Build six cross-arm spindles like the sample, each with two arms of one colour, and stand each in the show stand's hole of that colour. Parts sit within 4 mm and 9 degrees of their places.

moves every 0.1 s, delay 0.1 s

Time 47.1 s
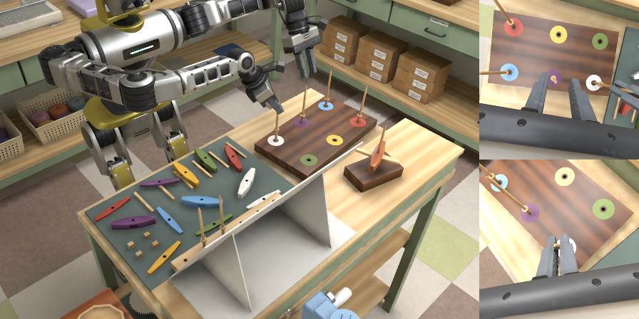C542 R533704533555582512520501402005e442658488 L555686555527591469425500434030e528660639

R500504500
hold
hold
R500500500500500500525
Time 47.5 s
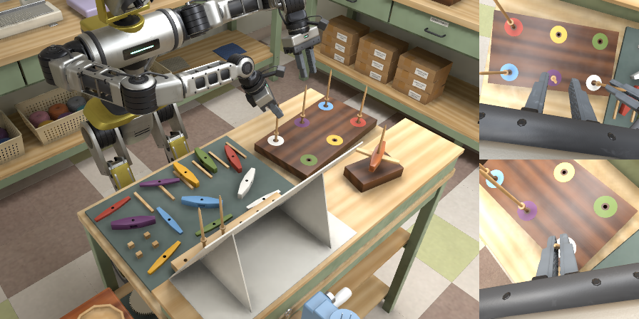C542 R533707533555583511520500402005e442659488 L555686555527591469425500434030e528660639

hold
hold
hold
R500492500 L500501498500503500500
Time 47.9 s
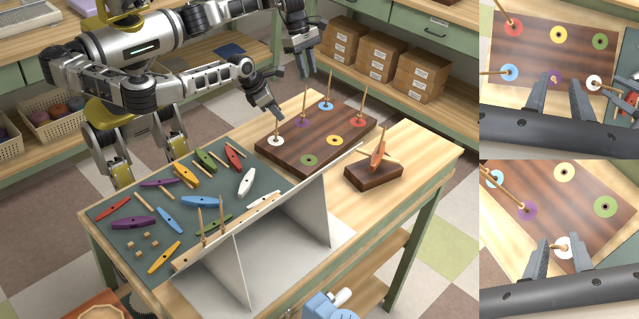C542 R533707533555583511520500402030e442659488 L555686555527591469425500434030e528660639

R500479500 L498502493500507500500
R497467498500500500497 L496504489500512500500
R491460494499499501500 L495505486500516500500
R479469487498497503500 L495506484500518500500
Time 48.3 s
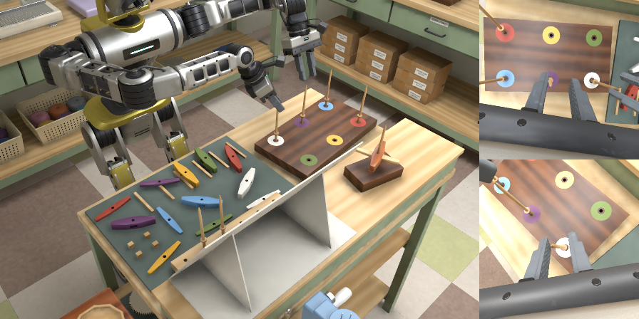C542 R532697532555583511520500402027e441655488 L554687552523591466417500444030e528659638

R465487479498495505500 L495506483500518500500
R456502473498493506500 L494506483500519500500e503494492
R453509471497493506500 L494506484500519500500e504492491
R452512472497493506500 L495505484499518500500
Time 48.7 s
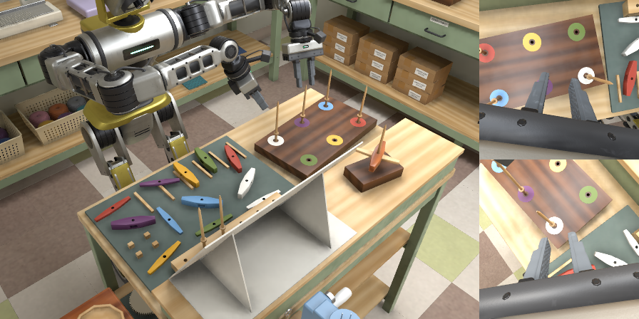C542 R517692523549586512528498404027e433651478 L552690545512591461405500469030e530657635

R452514472497493506500 L494507484499518500500
R452514471497493507500 L494507484500519500500
R453514471496493507500e463501478 L494506484500519500500
R453514471496493507500e461502480 L494506485500519500500
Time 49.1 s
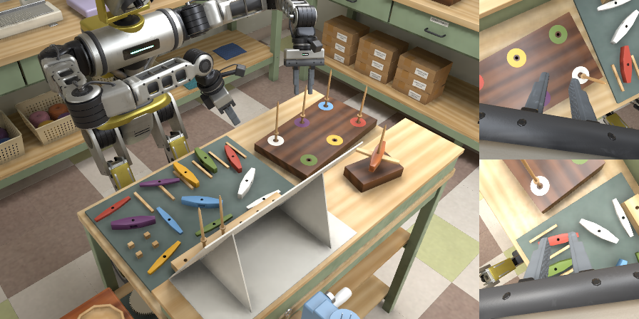C542 R497697510540591512538496407027e417652465 L549693538501591459400500496030e532655630

R453514471497493506500e459505482 L494506485500518500500
R452514472497494506500e458504485 L494506485500518500500
R452514471497494507500 L494506485500519500500
R453513471497493507500 L495506485500519500500
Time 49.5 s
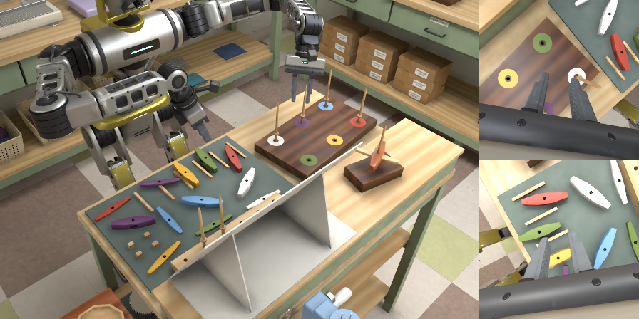C542 R477703498532594511547494412027e400653457 L547696531490591460403500524030e535653624

R453513471497493507500 L495506485500518500500
R453513472497493506500 L495506485499518500500
R453513472497493506500 L495506486499518500500
R453513471497493506500 L494506486500519500500e504496477
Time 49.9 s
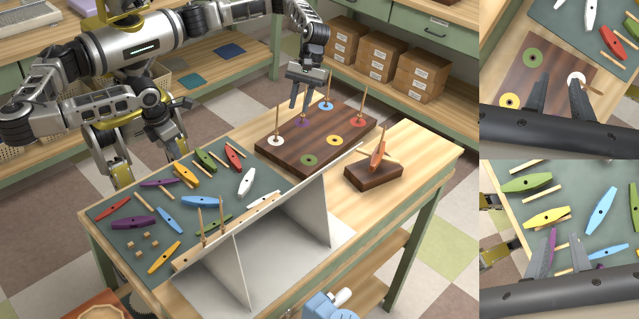C542 R457708486522597509556495417027e380656454 L545698525479591464413500550030e537652615

R453512471497494507500 L494506486500519500500e503494476
R453512471496494507500 L494506487500518500500e503498476
R454512472496493506500 L493506488500518500500
R454513471497493506500 L492506489500519500500
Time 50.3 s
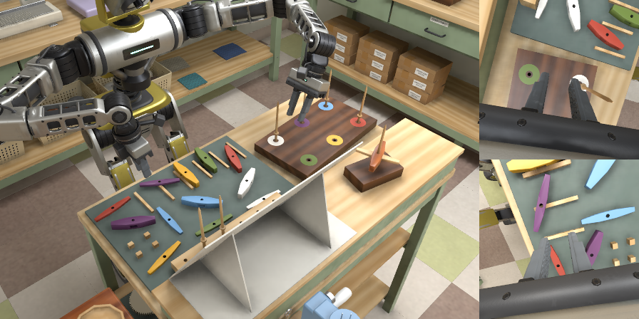C542 R437713473513599506564496423027e361659456 L542701519470591471430499572030e539650605

R454513471497494506500 L490506490500519500500
R455515472497494506500 L490506491500518500500
R456518473497494506500 L489506492500518500500
R464521478497495505500 L488506493500518500500
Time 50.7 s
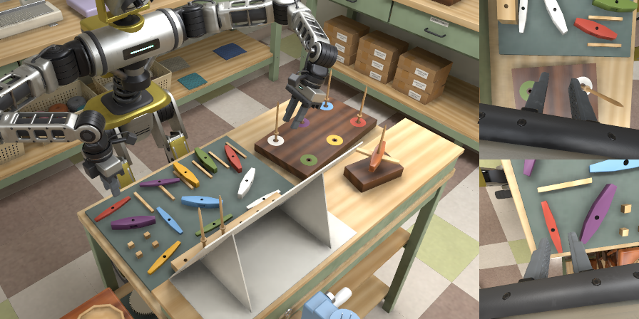C542 R417719461504600502572499430027e345661462 L538703515463591481453500588030e539651596

R478523486498497503500 L487506493500518500500
R490518493 L486506495500519500500
R497509498499499501500 L486506496500519500500
L485506496500518500500e497499483
